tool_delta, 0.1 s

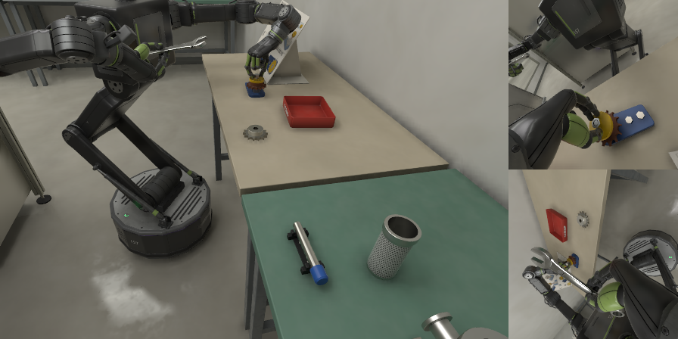R -226 223 758, 29 -15 95, 34 94 4, 1, tips 15 38 125, 25 54 126, 7 55 126, -10 43 55, -22 42 50. L 28 391 1103, -1 100 -2, 93 2 36, 21, tips 15 -29 125, 24 -65 125, 6 -65 125, -10 -40 66, -22 -39 60. Base. Camera 1325, 3 61 79, 100 -4 0

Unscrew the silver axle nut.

R500499500500500500499t502512496i496489496m500496498r500500500l500500500 L500500499499501523495t500501500i500505500m500505500r500500500l500500500 B500500500
